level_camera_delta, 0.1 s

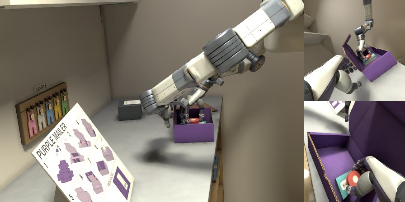R 140 493 1633, -1 100 -1, -91 -1 -41, 47, tips 15 12 124, 21 72 126, 4 77 125, -12 71 122, -28 90 109. L 30 417 1422, 11 86 49, -18 51 -84, 38, tips 15 -20 125, 21 -73 126, 4 -73 125, -12 -74 121, -27 -76 109. Base. Camera 1335, -2 23 97, 100 8 0

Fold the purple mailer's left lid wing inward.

R502511502501500499485t500520497i499489498m499498500r500498499l500500500 L532502501508484499501t500500500i500500499m500500501r500500500l500500500
